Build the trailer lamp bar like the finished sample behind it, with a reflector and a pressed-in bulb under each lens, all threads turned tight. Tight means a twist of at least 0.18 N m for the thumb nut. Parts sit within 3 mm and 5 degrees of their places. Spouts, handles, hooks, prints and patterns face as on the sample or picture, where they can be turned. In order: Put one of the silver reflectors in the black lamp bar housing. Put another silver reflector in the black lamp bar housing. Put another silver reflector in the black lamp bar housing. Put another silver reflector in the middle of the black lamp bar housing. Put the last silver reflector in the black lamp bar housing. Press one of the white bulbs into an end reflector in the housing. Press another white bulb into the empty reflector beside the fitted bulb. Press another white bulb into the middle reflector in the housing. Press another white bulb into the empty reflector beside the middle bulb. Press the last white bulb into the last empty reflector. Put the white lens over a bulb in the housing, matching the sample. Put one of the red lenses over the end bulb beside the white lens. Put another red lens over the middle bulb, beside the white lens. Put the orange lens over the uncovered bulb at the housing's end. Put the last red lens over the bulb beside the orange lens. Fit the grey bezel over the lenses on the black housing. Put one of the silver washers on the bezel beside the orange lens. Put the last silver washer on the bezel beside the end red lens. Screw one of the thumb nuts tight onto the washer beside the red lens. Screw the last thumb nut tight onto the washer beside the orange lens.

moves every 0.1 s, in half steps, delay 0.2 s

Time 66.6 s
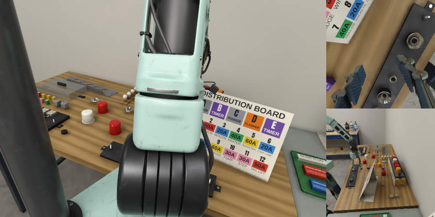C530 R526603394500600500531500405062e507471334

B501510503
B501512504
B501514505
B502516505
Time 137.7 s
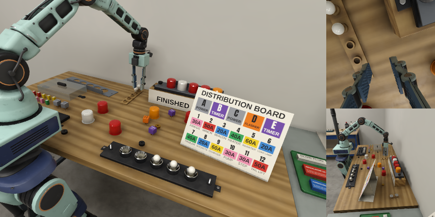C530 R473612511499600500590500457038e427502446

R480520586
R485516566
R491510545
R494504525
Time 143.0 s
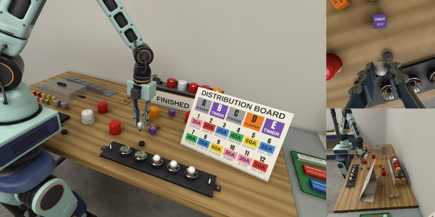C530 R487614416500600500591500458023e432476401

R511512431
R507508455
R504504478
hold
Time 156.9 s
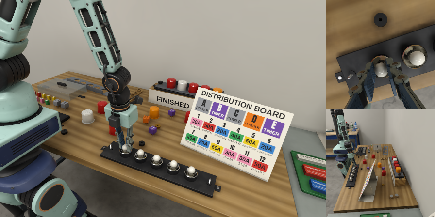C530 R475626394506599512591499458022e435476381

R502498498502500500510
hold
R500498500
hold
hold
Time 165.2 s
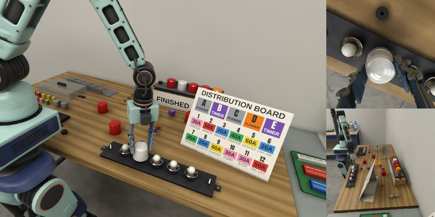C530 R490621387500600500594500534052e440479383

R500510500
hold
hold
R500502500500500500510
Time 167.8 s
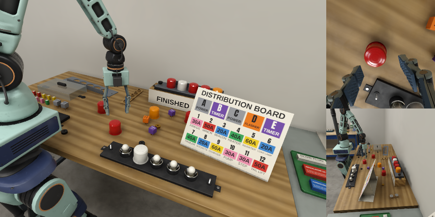C530 R459610433500600500594500534070e418470401

R442510586
R444512584
R446514582
R447516581
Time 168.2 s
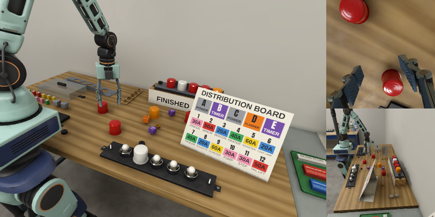C530 R445612455501600499594500534070e416472411

R452518571
R463514555
R478510535
R489504516
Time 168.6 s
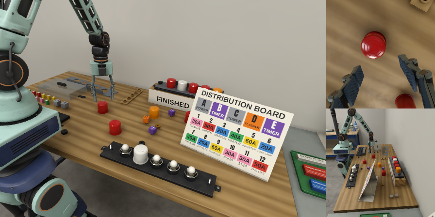C530 R433615473500600499594500534070e414476422

hold
R500500500
hold
R500502500
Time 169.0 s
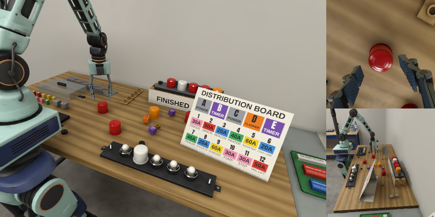C530 R430616477500600500594500534070e413478425

R500512500
R502526500
R502538502
R500546502
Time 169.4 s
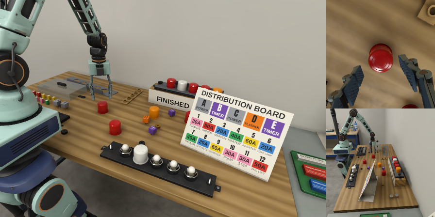C530 R430617477500600500594500534070e414478426

R500540500
R500528498
R500514498
hold
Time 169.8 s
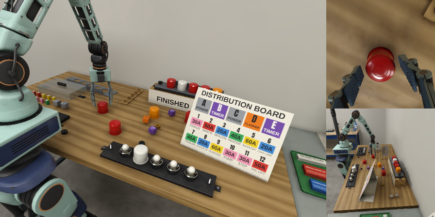C530 R430627478500600500594500534070e416483432

hold
R500498500500500500478
hold
hold
hold
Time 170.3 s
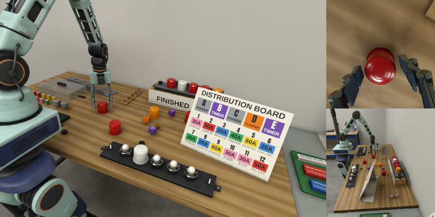C530 R430628477500600500594500534070e417484433

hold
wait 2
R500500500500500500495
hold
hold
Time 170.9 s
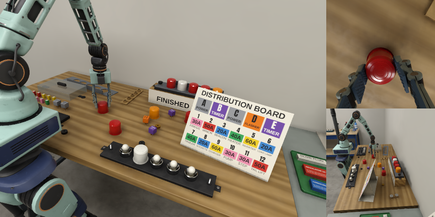C530 R430628477500600500594500534051e417484433

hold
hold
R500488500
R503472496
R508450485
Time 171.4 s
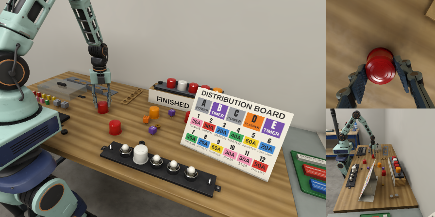C530 R430628477500600500594500534051e417484433

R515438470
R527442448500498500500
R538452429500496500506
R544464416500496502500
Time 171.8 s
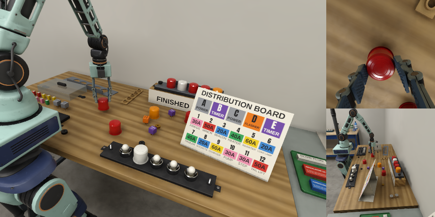C530 R432617473500600501594500535052e415477424

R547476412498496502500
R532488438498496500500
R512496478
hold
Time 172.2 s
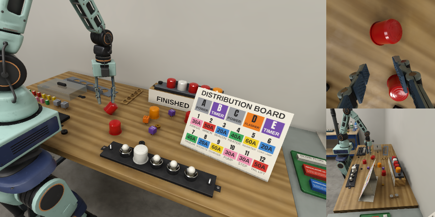C530 R442609454500600501593500538048e414470409

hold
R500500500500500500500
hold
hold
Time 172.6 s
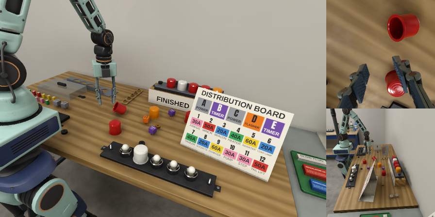C530 R443609453500600500592500538048e414470407

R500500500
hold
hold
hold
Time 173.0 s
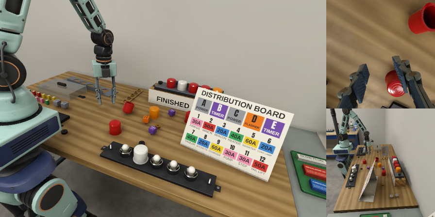C530 R443609453500600501592500538048e413470407

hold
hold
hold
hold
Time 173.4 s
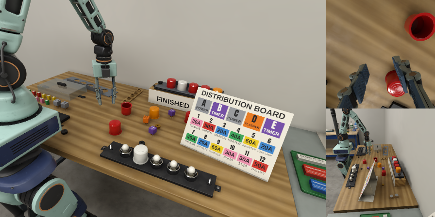C530 R443609453500600501592500538048e413470407

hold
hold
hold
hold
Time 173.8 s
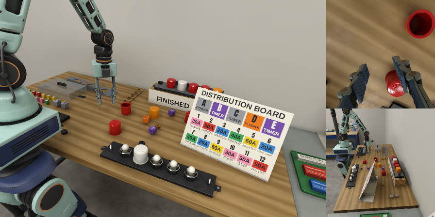C530 R443609453500600501592500538048e413470407

R510500504510498504500
R521500509519498509522
R536500516532496515500e544506469
R549502524543494521500e563514462
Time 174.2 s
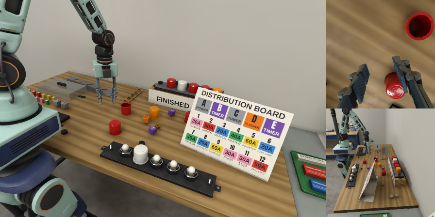C530 R444609454498600505592500539048e414470406

R560506528549494522500e590530456
R564510529553496525500e615548442
R563526526553496525500e638576423
R557548523549496522500e647606416
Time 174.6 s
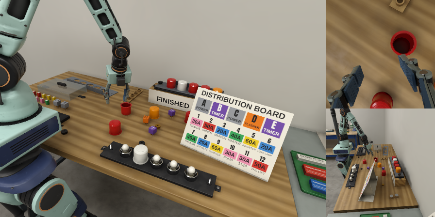C530 R455610459482592535590501543070e428473399

R544554519538496516500e616606432
R526544512523498510500e574580457
R511526506512500504500e538546478
R504510503
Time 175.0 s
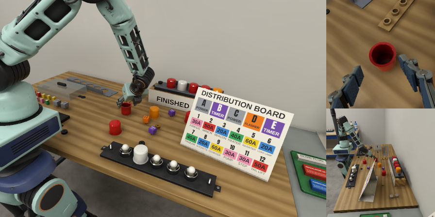C530 R467620463468573560589500546070e456493384

hold
hold
hold
R497508506
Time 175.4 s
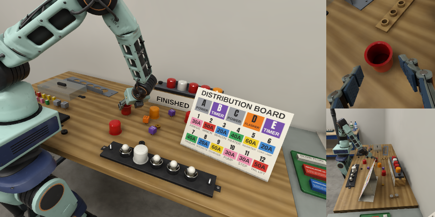C530 R467622463468571563589500546070e461499381

R492518513
R489526520
R488528524
R488528524
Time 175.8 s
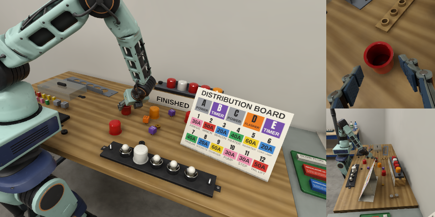C530 R466625465468571563589500546070e462500382

R488526522
R491520519
R494516515
R497508508
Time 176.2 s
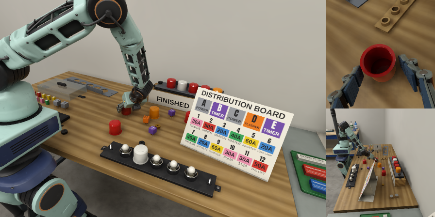C530 R463631471468571563589500546070e466506384

R498502502
hold
R500500498500500500478
hold
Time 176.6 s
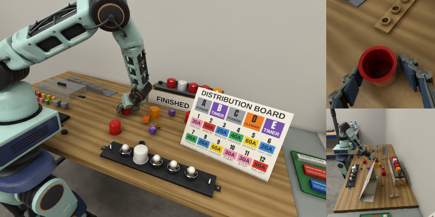C530 R463632472468571563589500546070e467508385

hold
hold
hold
hold
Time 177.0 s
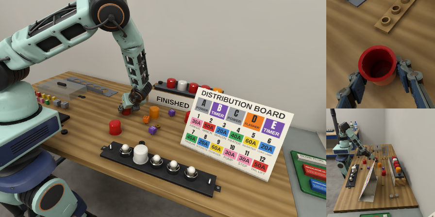C530 R463632472468571563589500546051e467508385

R500490500500500500495
R500482500496500499500
R498478502483500493500
R498480502470498485500
R498486502459498479500
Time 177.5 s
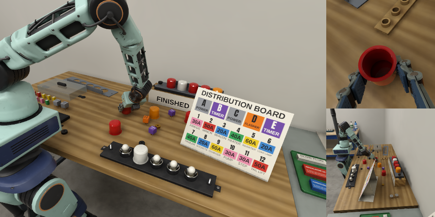C530 R463630472468572562589500546051e466506386

R497492504453500476500
R499494504452500474500e394450619
R499496504452500474500e400470607
R499498504452500474500e404488606
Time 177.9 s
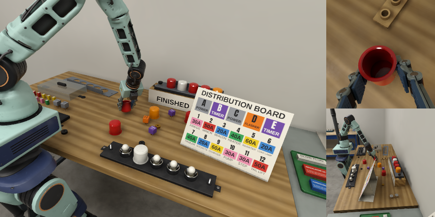C530 R462627472479589539589501546051e449490407

R501500504452500474500
R501500504452500474500
R499500504452500472500
R500502502452500472500
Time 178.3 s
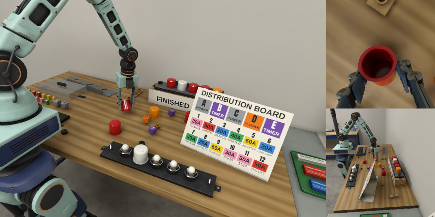C530 R462626473496600505589501546051e428487430

R501502504452498474500
R501502504452498474500
R499504504454500474500
R497512504455500475500
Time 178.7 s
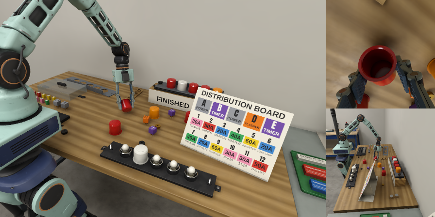C530 R462626475515594470589501546051e411497450

R499518504459500477500
R500522502472498485500
R500522498489498494512
R500512498498500500500
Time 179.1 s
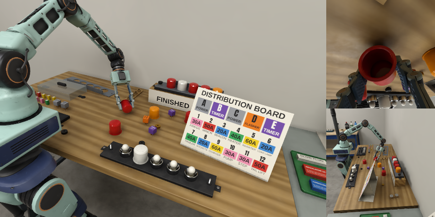C530 R461629476530575441589500546051e401517464

R500504500500500500500
hold
hold
hold
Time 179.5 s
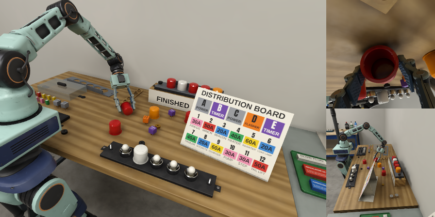C530 R461631476533570437589500546063e400523467

R500500500517500509500
R500500498534500518500
R503496494545500523500
R501498494546500526500
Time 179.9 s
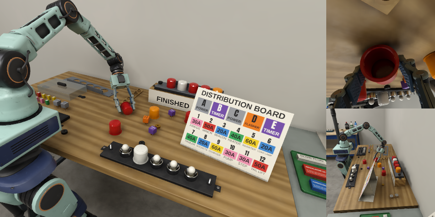C530 R461632476531574440589500546063e401520465

R501498496546502526500
R501498496548502526500
R501498496548500526500
R501500496548500526500
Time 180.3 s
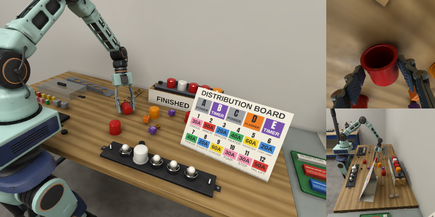C530 R461631474516594470589500546063e412500451

R503500496546500526500
R503500496548500526500e602488393
R503500496550500528500e603506387
R500502498548500528500e606524381
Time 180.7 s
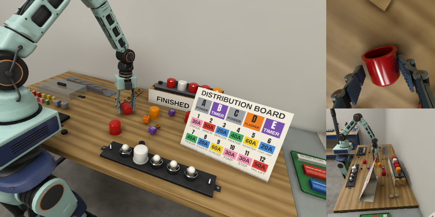C530 R462631473498600505589500546063e430489431

R500502498548500526500
R502502498548500526500
R502500500546500526500
R502500502543500523485
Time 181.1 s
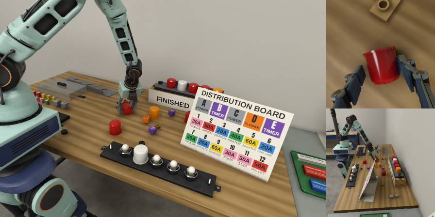C530 R462631472480590539589500546063e453494406

R500500502526500514500
hold
R498500502502500500500
hold
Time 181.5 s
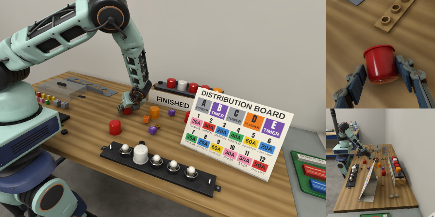C530 R463632472468572562589500546053e468509382

hold
R500500500500500500495
hold
hold
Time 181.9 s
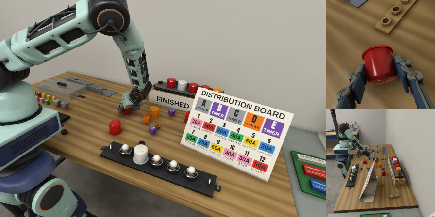C530 R463632472468571563589500546051e468510381

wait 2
R500492500
R500484500494500499500
R498480502479500491500
R498482502466500482500
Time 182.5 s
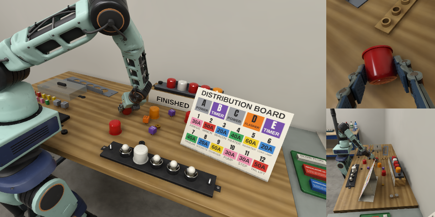C530 R463631472468571563589500546051e468509381

R497486504457500479500
R499492504455500477500
R499494504454500474500e397450623
R499498504454500474500e403470612
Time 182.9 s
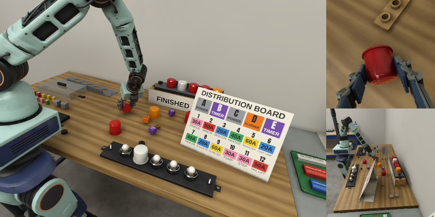C530 R462627472476586546589501546051e455494399

R501498504454500474500e406488608
R501500504452500474500
R499500504452500474500
R499500504454498474500
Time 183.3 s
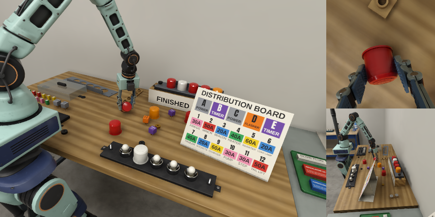C530 R462626473492599514589500546051e434487423

R500500502454498474500
R501502504454500474500
R499502504454500474500
R499504504454500474500
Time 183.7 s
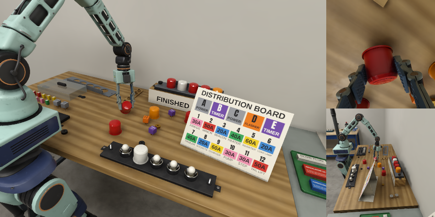C530 R462626474510597479589501546051e416493444

R499510504455500475500
R499516504457498477500
R500520502472498485500
R498520500487500494512
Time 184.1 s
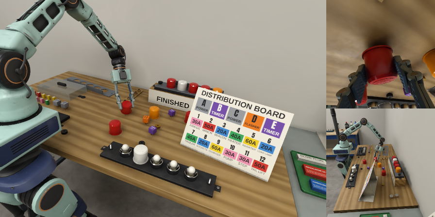C530 R461627475527581448589500546051e405510460

R500512498
hold
hold
hold
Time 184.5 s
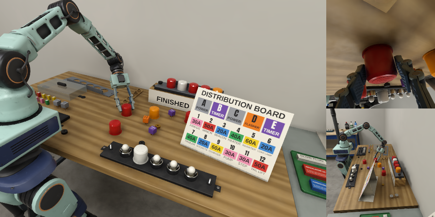C530 R461631476533570437589500546060e402522466

hold
R500486500
R500470500
R500452500
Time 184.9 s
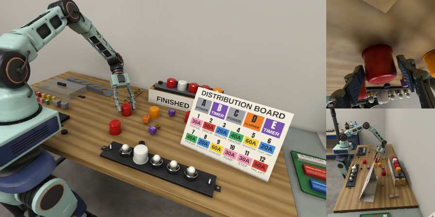C530 R461631475532571437589500546063e402522466

R500444498504500503500
R500450498522500512500
R501464496539500521507
R503480494548500526500
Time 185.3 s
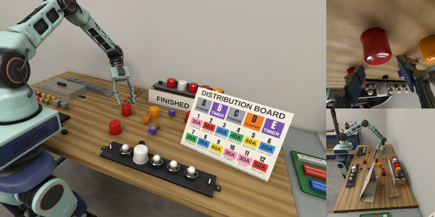C530 R461620476531574440589500546063e402514463

R501496494550500528500
R501500496552502529500
R501500496550502526500
R500500498541500523500
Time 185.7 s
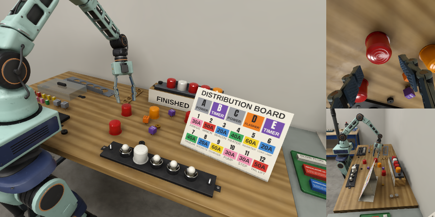C530 R462617474515595472589500546070e410492446

R502500500530500517500
R502500500517500509500
hold
hold
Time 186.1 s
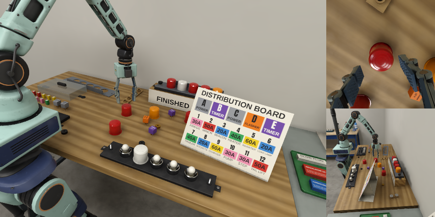C530 R462616474501600499589500546070e421483430

hold
R500514502
R499528504
R499540504
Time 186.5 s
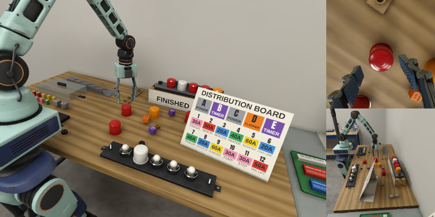C530 R462616474500600500589500546070e421483429

R500546500
R500538500
R500528500
hold
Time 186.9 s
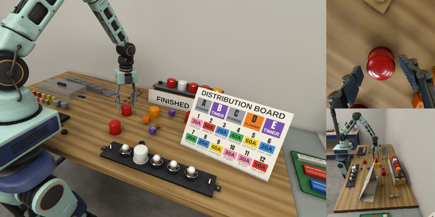C530 R462626474500600499589500546070e424487432

R500504498
hold
R500500500500500500478
hold
